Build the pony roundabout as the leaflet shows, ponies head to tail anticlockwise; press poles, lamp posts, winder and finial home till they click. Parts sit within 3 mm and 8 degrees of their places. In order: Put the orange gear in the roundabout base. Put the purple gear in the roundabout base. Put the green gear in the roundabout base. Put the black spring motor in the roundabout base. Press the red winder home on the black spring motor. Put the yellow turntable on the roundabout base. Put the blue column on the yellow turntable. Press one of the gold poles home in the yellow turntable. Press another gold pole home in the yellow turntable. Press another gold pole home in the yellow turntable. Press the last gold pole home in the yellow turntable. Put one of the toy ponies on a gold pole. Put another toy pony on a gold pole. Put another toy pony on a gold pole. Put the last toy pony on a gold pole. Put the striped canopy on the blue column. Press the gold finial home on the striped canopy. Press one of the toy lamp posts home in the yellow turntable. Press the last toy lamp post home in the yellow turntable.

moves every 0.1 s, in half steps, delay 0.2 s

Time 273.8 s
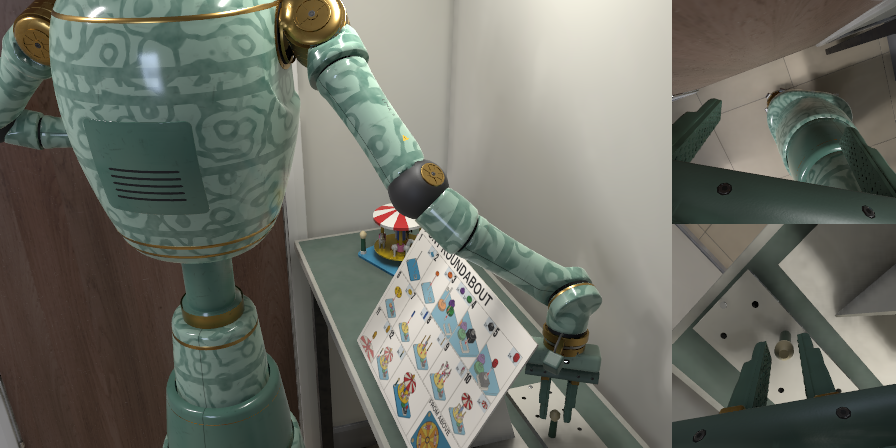C528 R577706460495599484403500526026e522611482 L387677603506598521595500470110e313610581

R500498500499500498482
hold
hold
hold
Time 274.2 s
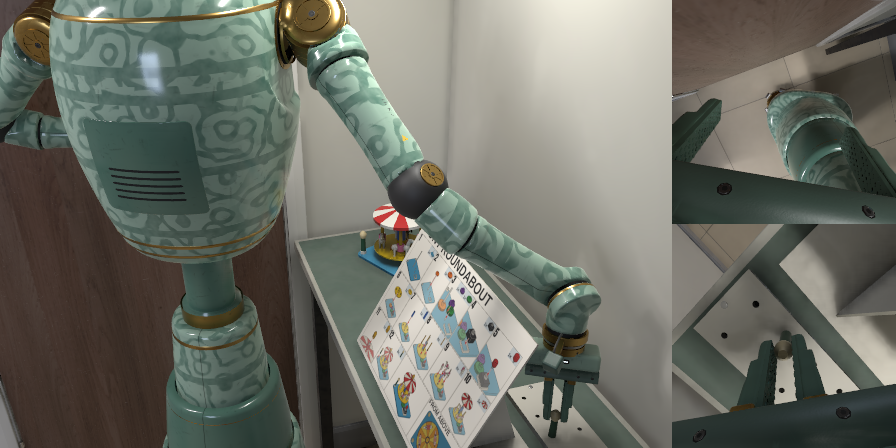C528 R577706459496599484403501526015e522611482 L387677603506598521595500470110e313610581

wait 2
R500496500
R500490500
R500474500
R503458503
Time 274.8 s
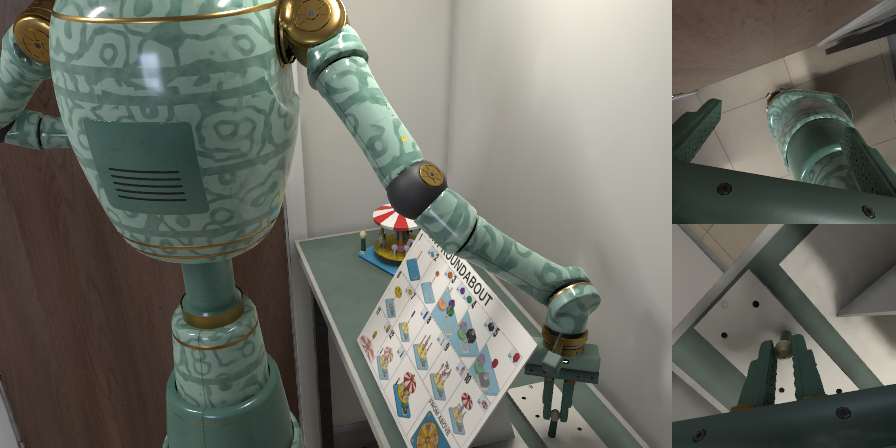C528 R577706460496599484403501526015e521611482 L387677603506598521595500470110e313610581

R514442514501502502500
R524436527499504503500
R527438550500506500500e504484488
R520446570502506499500e501492493
